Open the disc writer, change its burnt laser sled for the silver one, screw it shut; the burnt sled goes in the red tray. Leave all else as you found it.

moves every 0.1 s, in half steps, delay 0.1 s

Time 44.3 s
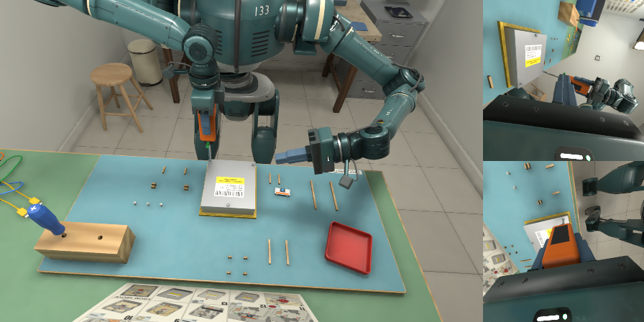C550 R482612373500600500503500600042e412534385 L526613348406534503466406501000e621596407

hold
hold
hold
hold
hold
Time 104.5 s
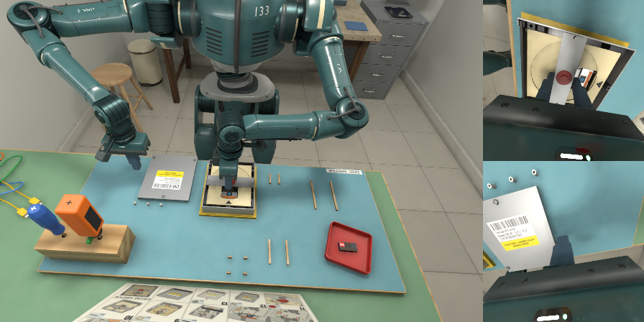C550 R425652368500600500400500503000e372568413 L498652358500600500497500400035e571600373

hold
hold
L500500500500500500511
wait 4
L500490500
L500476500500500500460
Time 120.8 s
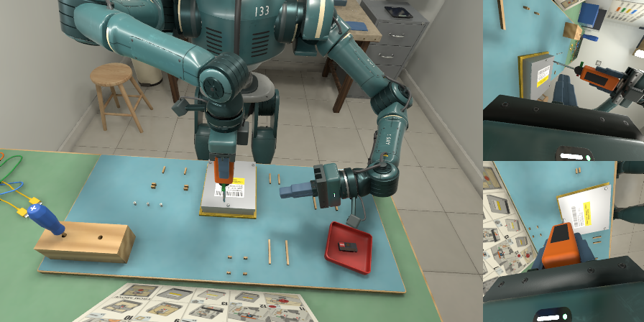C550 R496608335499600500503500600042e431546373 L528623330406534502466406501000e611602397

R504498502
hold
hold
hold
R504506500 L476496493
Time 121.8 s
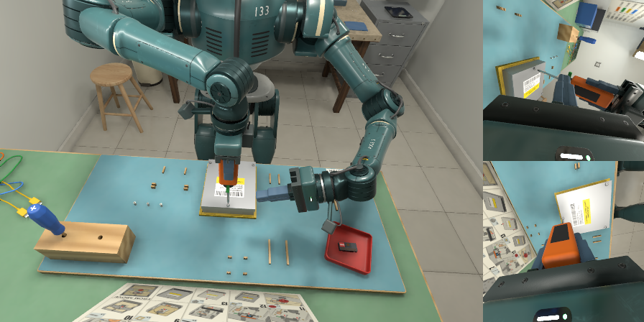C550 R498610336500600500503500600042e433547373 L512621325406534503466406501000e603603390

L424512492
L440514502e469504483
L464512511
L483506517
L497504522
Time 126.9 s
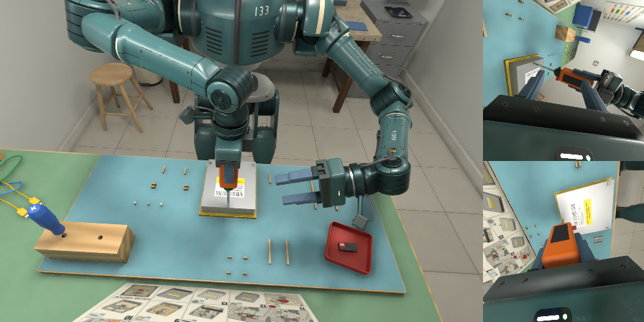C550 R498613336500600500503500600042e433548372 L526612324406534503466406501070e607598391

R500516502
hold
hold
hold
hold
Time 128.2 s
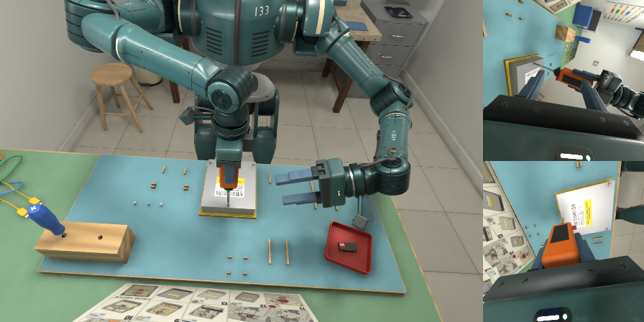C550 R498613336500600499501501600042e433549372 L526612324406534503466406501070e607598391

R500502500502488500500
R500502502500480500500
R500502502500486498500
hold
hold
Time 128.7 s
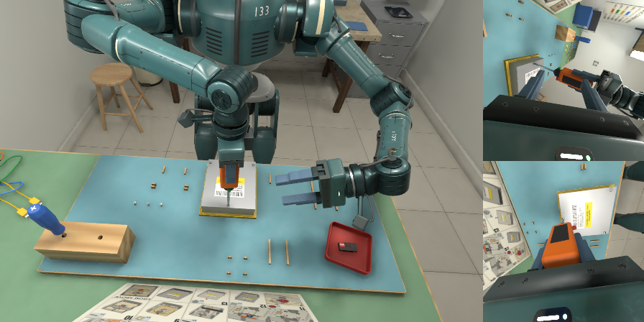C550 R498613336500600499491501600042e433549372 L526612324406534503466406501070e607598391

hold
R500488502
R502474506
R515470528502502500500 L500500500
R528480553500506500500
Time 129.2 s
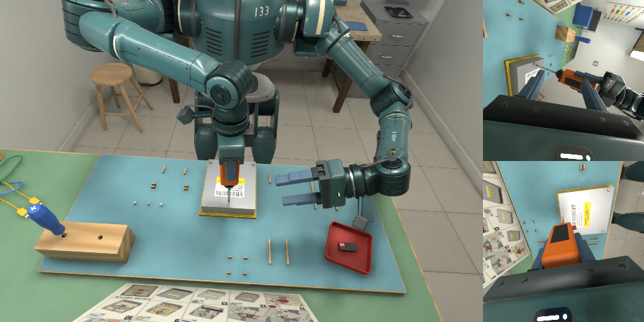C550 R499610337500600500491500600042e432548372 L526613324406534503466406501070e607598391

R540492577500508500500
R545498591500508500500
R547502595500508500500
R547504595500510500500e532478505
R543504583502508500500e534480505
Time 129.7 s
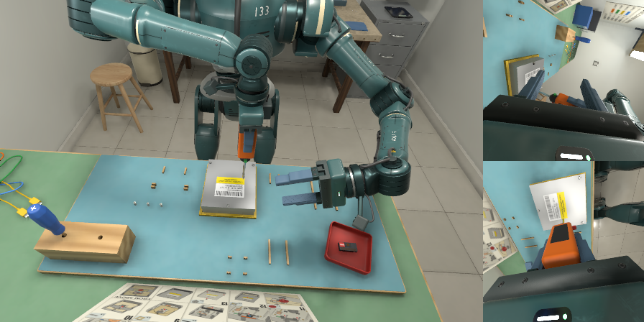C550 R509609359500600500498500600042e435543373 L526612324406534503466406501070e607598391

R532502565502506500500
R521500545500504500500
R513500528500504500500
R508500514
hold
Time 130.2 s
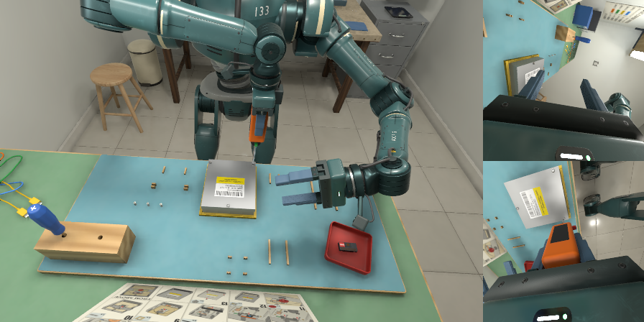C550 R516610372500600500503500600042e442540374 L526612324406534503466406501070e607598391

hold
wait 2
R500500500
R502506500
R502512500
R502512500
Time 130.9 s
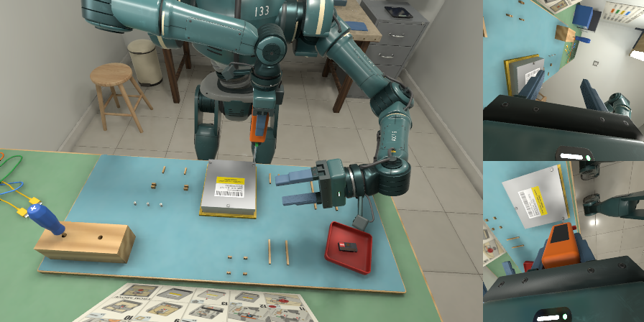C550 R516610372500600500503500600042e443540374 L526612324406534503466406501070e607598391

R500512500
R500512500
R500514500
hold
hold
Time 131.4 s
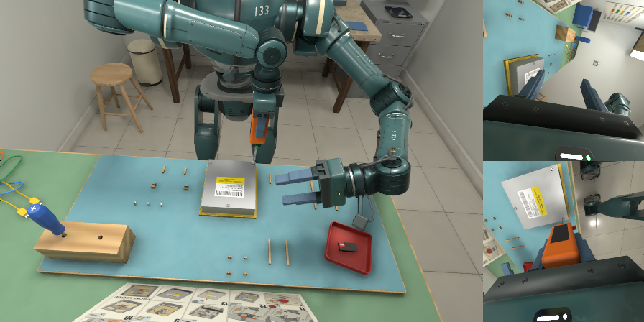C550 R516612372499600500503500600042e443541374 L526612324406534503466406501070e607598391

hold
R500514500
hold
R500514500
hold
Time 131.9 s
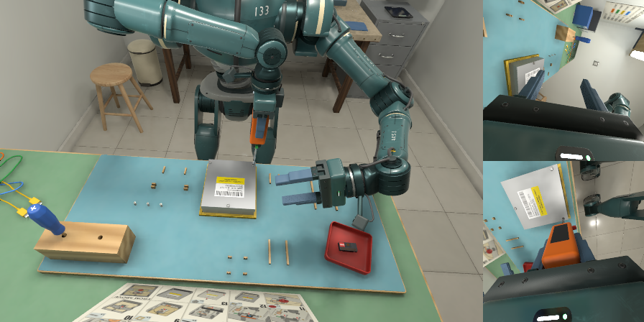C550 R516612372499600500503500600042e443541374 L526612324406534503466406501070e607598391

R500514500
hold
R500514500
hold
R500514500
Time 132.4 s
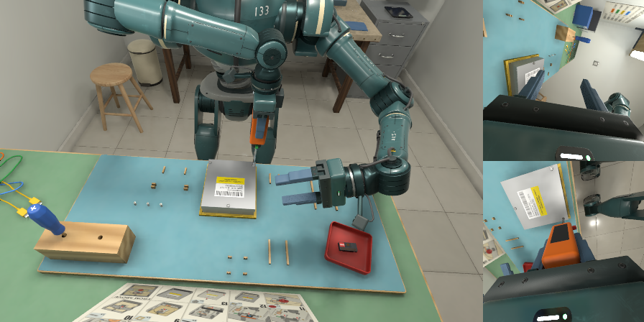C550 R516612372499600500503500600042e443541374 L526612324406534503466406501070e607598391

hold
R500514500
hold
R500514500
hold
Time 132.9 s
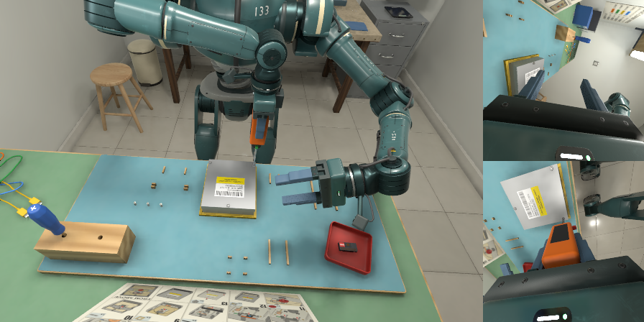C550 R516612372499600500503500600042e443541374 L526612324406534503466406501070e607598391

R500514500
hold
R500514500
hold
hold
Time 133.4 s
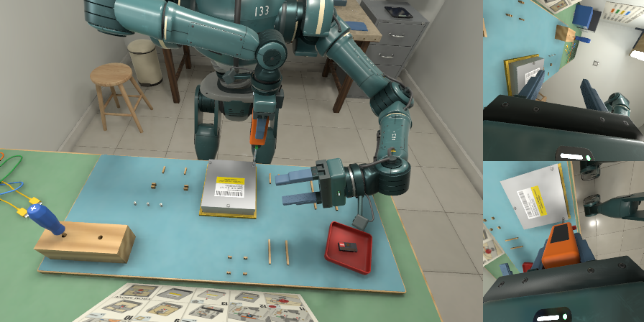C550 R516613372499600500502500600042e443542374 L526612324406534503466406501070e607598391

hold
R500516502
hold
R500514502
hold
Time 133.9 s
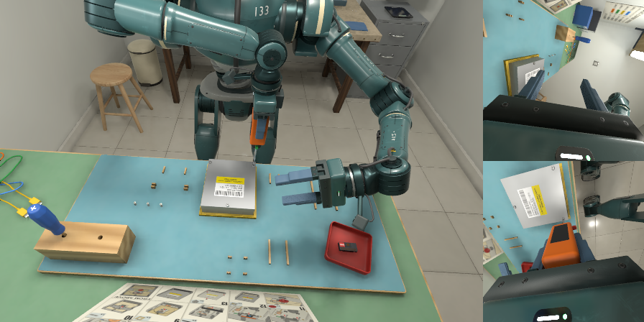C550 R516613372499600500501500600042e443542374 L526612324406534503466406501070e607598391

hold
hold
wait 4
R500506500500500498500
R500500500500494498500
R500498500500486498500
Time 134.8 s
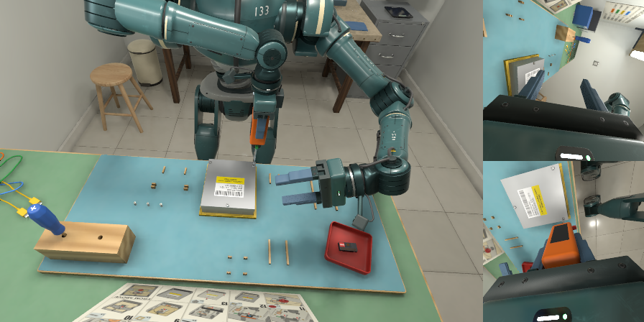C550 R516613372499600500501500600042e443541374 L526612324406534503466406501070e607598391

R500498500500482500500
R502498500500488500500
hold
hold
R500498500500500498500
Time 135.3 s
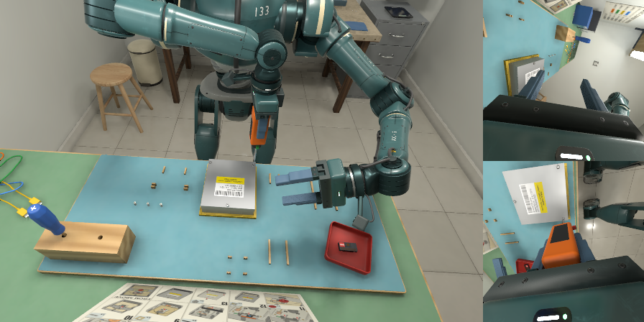C550 R516613372499600500491500600042e443542373 L526612324406534503466406501070e607598391

hold
hold
R502486502
R496474502
R476474501500502500500
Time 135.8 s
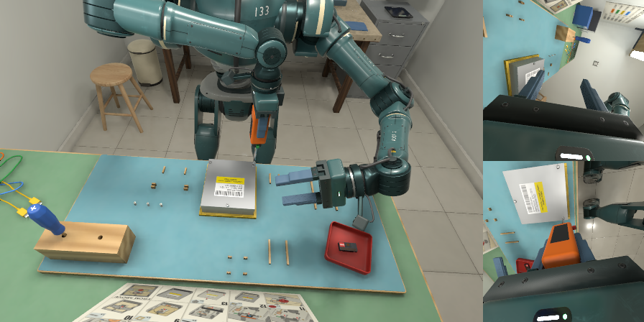C550 R517611372500600500491500600042e443542374 L526612324406534503466406501070e607598391

R448484502500504500500
R424492502500508500500
R410500503500510500500
R406504503500510500500
R410504503502510502500e415500525
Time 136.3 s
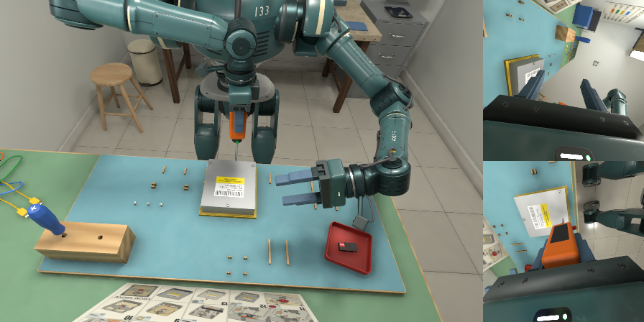C550 R500609372501600500497501600042e428540376 L526612324406534503466406501070e607598391

R426502502502508502500e433498526
R442502504500506502500 Le504492500
R460500501
R476498501500502500500
R490500500
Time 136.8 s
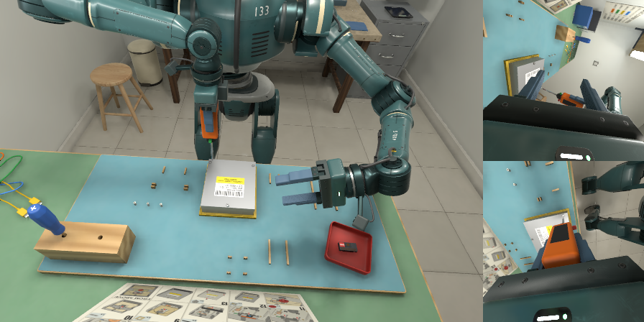C550 R484609373500600500503500600042e411540382 L526612324406534503466406501070e608597391

R496500500
hold
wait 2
R500500500
R498506502
R498512502
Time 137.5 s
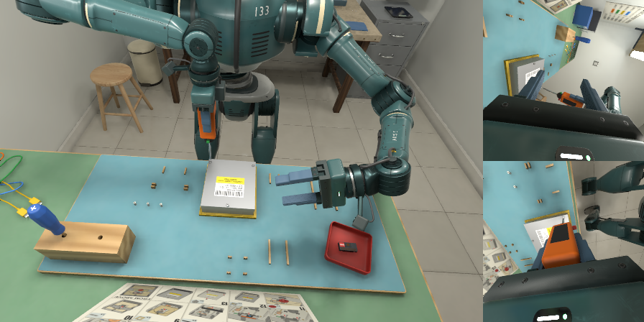C550 R483610373500600500503500600042e409541382 L526613324406534503466406501070e608597391

R498512502
R500512500
R500514500
hold
hold
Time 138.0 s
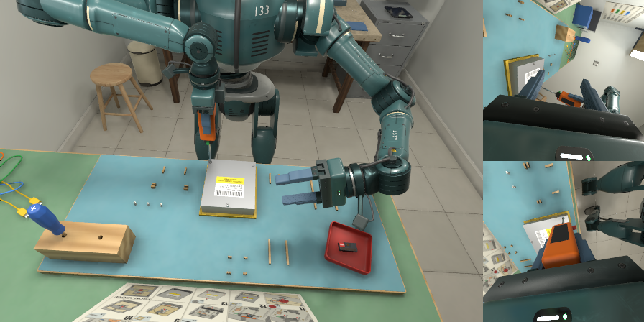C550 R482612373500600500503500600042e409542382 L526612324406534503466406501070e608597391

hold
hold
hold
hold
hold
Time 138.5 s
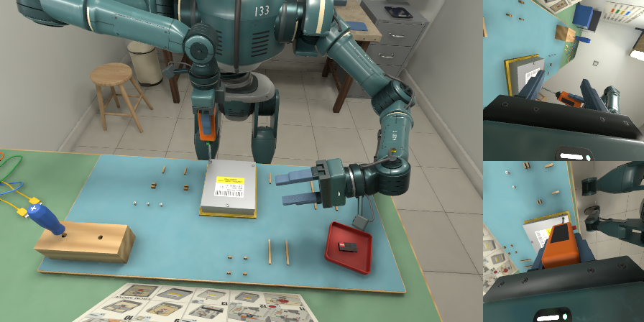C550 R482612373500600500503500600042e409542382 L526613324406534503466406501070e608597391

hold
hold
hold
hold
hold
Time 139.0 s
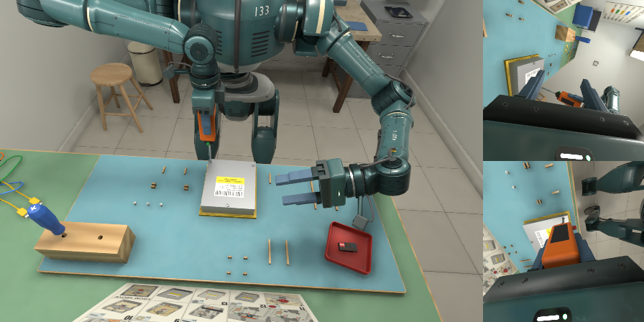C550 R482612373500600500503500600042e409542382 L526612324406534503466406501070e608597391

R498512500
hold
R500512500
R500514500
hold
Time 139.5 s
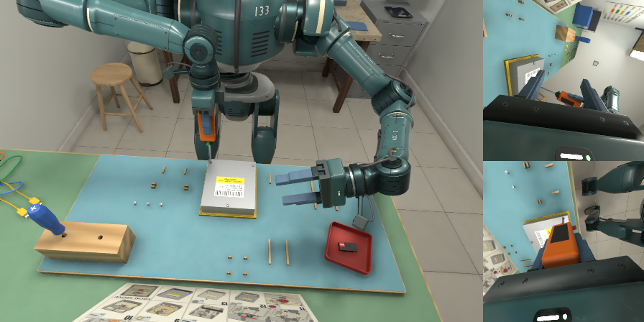C550 R482612373500600500503500600042e409542382 L526612324406534503466406501070e608597391

hold
R498512500
hold
hold
R500514500
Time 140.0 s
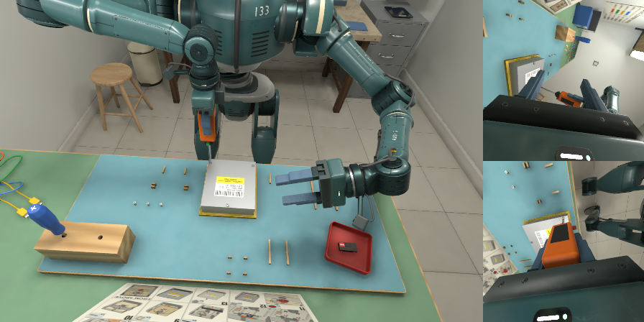C550 R482612373500600500503500600042e409542382 L526612324406534503466406501070e608597391

hold
hold
hold
hold
hold
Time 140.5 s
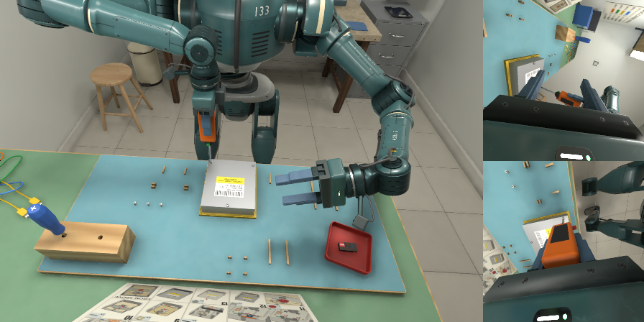C550 R483613373500600500502500600042e409542382 L526612324406534503466406501070e608597391

hold
R498514502
hold
hold
R498512500
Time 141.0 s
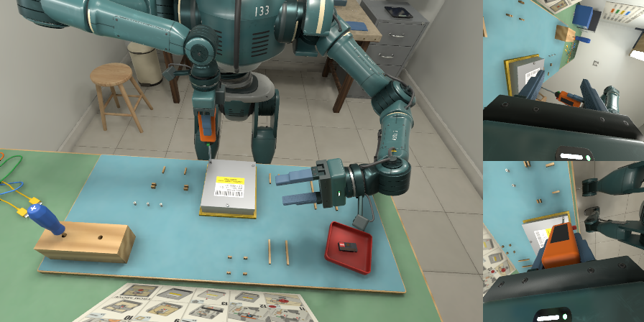C550 R483613373500600500501500600042e409542381 L526612324406534503466406501070e608597391

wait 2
R498504500500500500500
R498498500500496500500
R498498500500488500500
R500498502500480502500
R500498502500486502500
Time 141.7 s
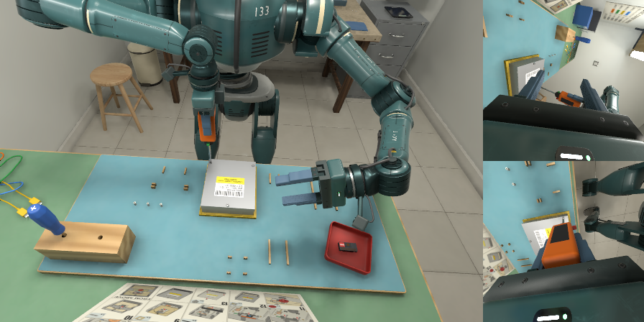C550 R482613373501600500499500600042e409543382 L526613324406534503466406501070e608597391

hold
hold
R500486500
R498472498
R492456490
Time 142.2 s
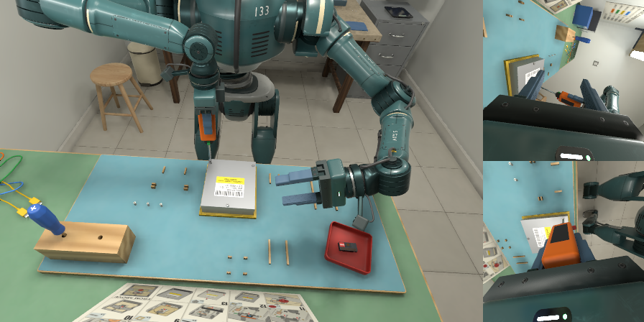C550 R482611373500600500491500600042e409543382 L526612324406534503466406501070e608597391

R483450477
R464460449500502500500
R448480428500504500500
R437492416500506500500e468512515
R437494414e474510513
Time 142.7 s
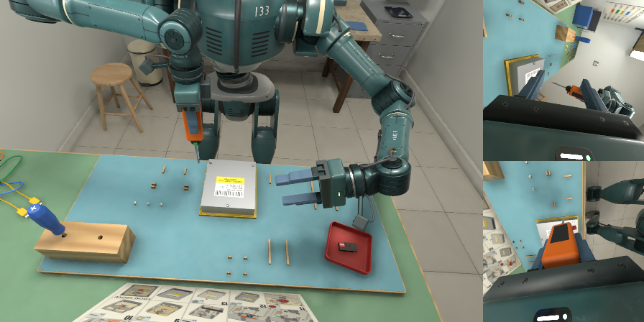C550 R474602361500600501493499600042e404542385 L526612324406534503466406501070e608597391

R437492414498504500500e480512509
R437492412498506500500e488514502
R435492410e494514498
R437492412500504502500e502508496
R437492414500506502500
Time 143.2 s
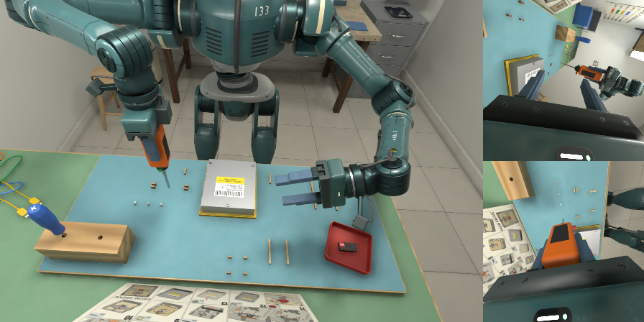C550 R457601338500600500497500600042e399545387 L526612324406534503466406501070e608597391

R439492412498506500500
R437494412498504500500
R435494414498504500500
R434496426498504500500
R432500440498504500500
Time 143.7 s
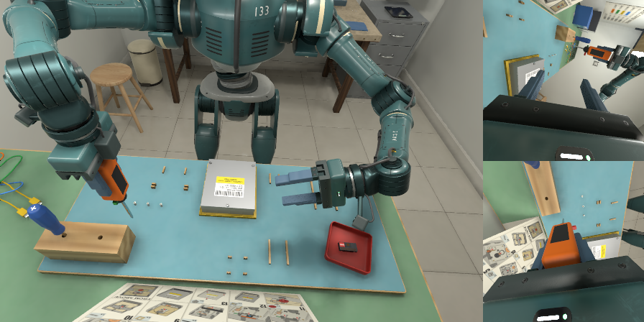C550 R440600316500600501502499600042e404548382 L526613324406534503466406501070e608597391

R435506462
R441508480
R458506493
R474504499
R488502500
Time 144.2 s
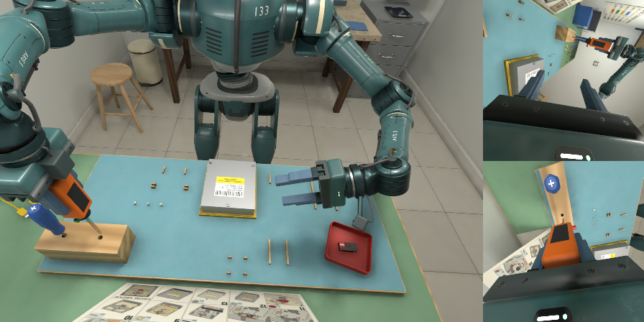C550 R426602308500600500503500600042e405552381 L526613324406534503466406501070e608597391

hold
hold
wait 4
R502496500
hold
hold
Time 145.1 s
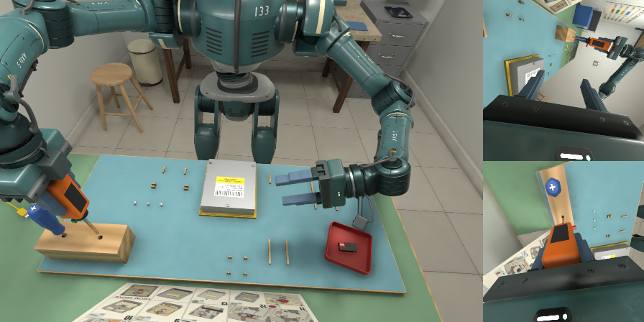C550 R424603308500600500503500600042e404552381 L526613324406534503466406501070e608597391

hold
R498508500
R496520498
R496528498
R498532498
R500540500
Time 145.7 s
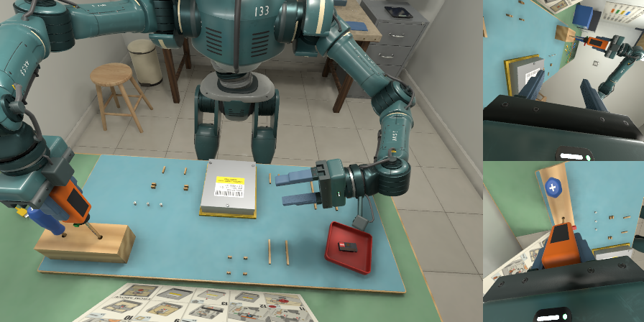C550 R424607308500600500503500600042e404554381 L526613324406534503466406501070e608597391

R500548500
R500552502
R498550502
R498538500
R498522500e502504496
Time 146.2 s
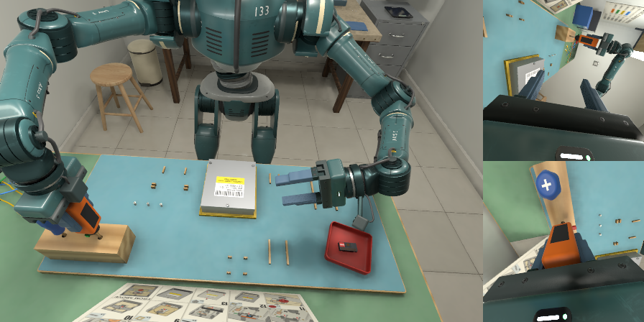C550 R424619308500600500503500600042e403559380 L526613324406534503466406501070e608597391

R500508500
hold
hold
R500500500500500500518
hold
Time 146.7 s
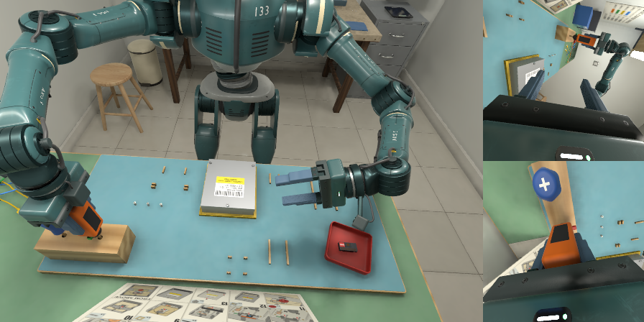C550 R423622308500600500503500600042e403560380 L526613324406534503466406501070e608597391

hold
hold
hold
hold
R508498502
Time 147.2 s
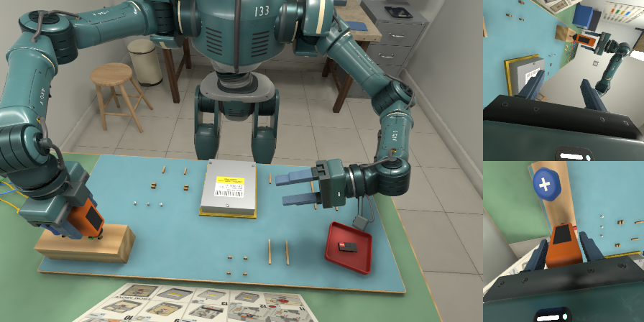C550 R423622308500600500503500600060e403560380 L526613324406534503466406501070e608597391

R544488499
R584480497
R602484497
R596492497
R582478497
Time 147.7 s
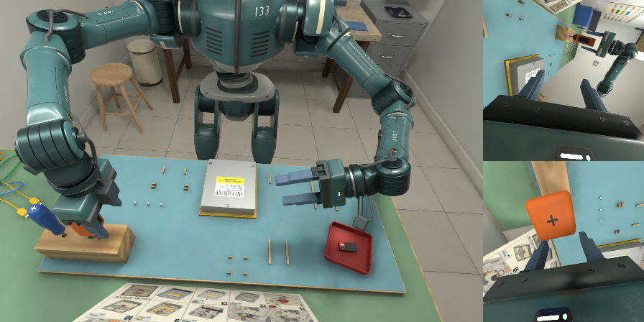C550 R440619308500600500503500600060e409558377 L526613324406534503466406501070e608597391

R572456498
R554454498
R532472499
R514488500
R504496500
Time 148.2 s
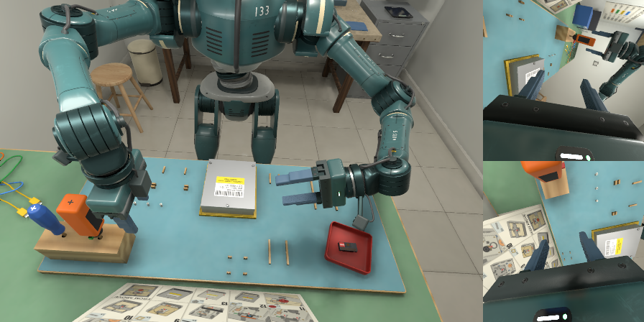C550 R455611307500600500503500600060e419555374 L526613324406534503466406501070e608597391

hold
hold
hold
hold
hold
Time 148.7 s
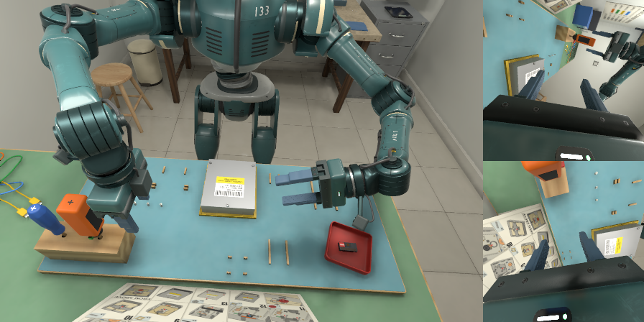C550 R455611307500600500503500600060e419555374 L526612324406534503466406501070e608597391

hold
hold
hold
hold
hold
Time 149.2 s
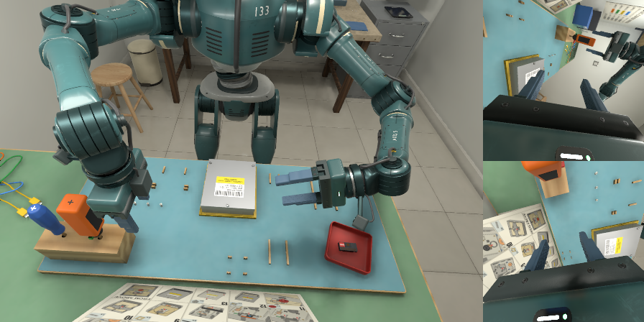C550 R455611307500600500503500600060e419555374 L526612324406534503466406501070e608597391

done
